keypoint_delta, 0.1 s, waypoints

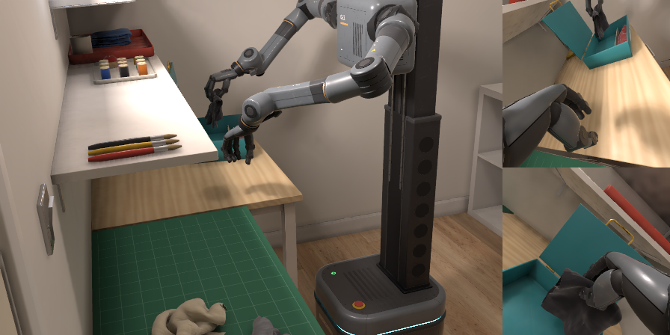R -182 596 2213, -35 93 -8, -90 -36 -24, 0, tips 18 43 121, 25 59 125, 6 59 125, -13 53 121. L -68 661 1703, 1 100 1, 70 0 -71, 35, tips 17 -21 124, 26 -72 125, 6 -72 125, -15 -73 121. Base. Camera 1581, -2 38 93, 100 6 0

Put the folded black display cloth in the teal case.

R483514544500501498492497496t502518492i499485494m500492496r500500500 L500500500497501504503501498t500500500i500500500m500500500r500500500 B500500500
